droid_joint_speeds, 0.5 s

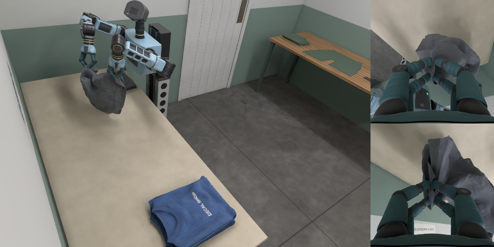R joints 115 11 -88 87 105 -74 -64, 458 113 321, 24 37 -90, -80 59 3, 0, tips 18 -10 128, 19 6 127, -19 7 128, -19 -8 128. L joints 157 72 -125 89 -50 115 -3, 377 372 391, -4 -32 -95, 88 -47 12, 0, tips 18 9 128, 19 -6 127, -19 -8 128, -19 7 127. Torso joints 659. Base. Camera 840 1608 1148, -49 -60 -64, -83 55 12

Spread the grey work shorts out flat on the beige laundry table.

[-0.01, -0.02, -0.04, 0.00, -0.03, 0.01, 0.06, 1.00, 0.000, 0.000, 0.000, 0.000, 0.000, 0.000, 0.000, 0.000, 0.000, 0.000, 0.000, 0.000, 0.19, -0.08, -0.19, -0.01, 0.03, -0.03, -0.05, 1.00, 0.000, 0.000, 0.000, 0.000, 0.000, 0.000, 0.000, 0.000, 0.000, 0.000, 0.000, 0.000, 0.000, 0.000, 0.000, 0.000]
